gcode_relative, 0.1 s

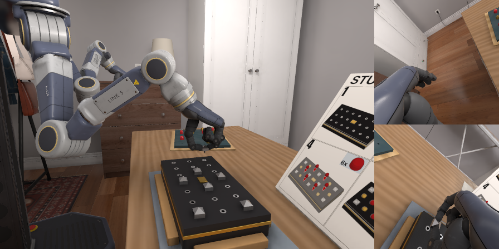R 409 -543 72, 0 0 -100, 95 -30 0, 5, tips 17 33 106, 19 59 108, 7 45 62, -10 42 56, -22 42 51. L 402 175 194, 0 -1 -100, -100 0 0, 96, tips 15 12 123, 21 -106 124, 4 -106 125, -13 -107 122, -28 -104 102. Base. Camera 108 -942 248, 51 83 -21, 85 -52 0

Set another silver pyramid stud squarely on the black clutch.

T1 G91 G1 X0.0 Y0.0 Z-5.0 A0.0 B0.0 C0.0 S0.0
